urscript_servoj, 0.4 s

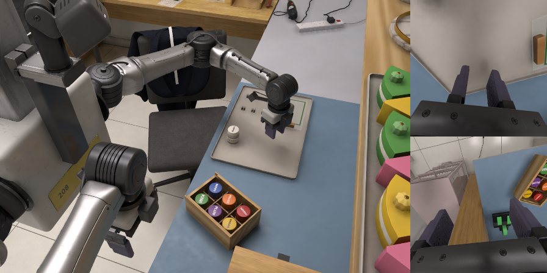R joints 109 40 -77 129 -63 99 -87, 340 -131 303, 0 0 -100, 0 100 0, 94. L joints 75 67 -78 95 84 -89 -5, 514 440 82, 0 0 -100, 54 84 0, 32. Torso joints 212. Camera 592 -395 877, -26 66 -71, 94 34 -3
servoj([1.8953, 0.6944, -1.3501, 2.2513, -1.1015, 1.7331, -1.5166]) # right
rq_move(0) # right
servoj([1.3057, 1.1619, -1.3568, 1.6614, 1.4642, -1.5495, -0.0830]) # left
rq_move(169) # left
set_torso([0.212])

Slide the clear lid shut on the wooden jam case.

servoj([1.8942, 0.6942, -1.3510, 2.2520, -1.1031, 1.7323, -1.5163]) # right
servoj([1.3211, 1.1748, -1.3901, 1.4808, 1.4787, -1.5115, 0.0258]) # left
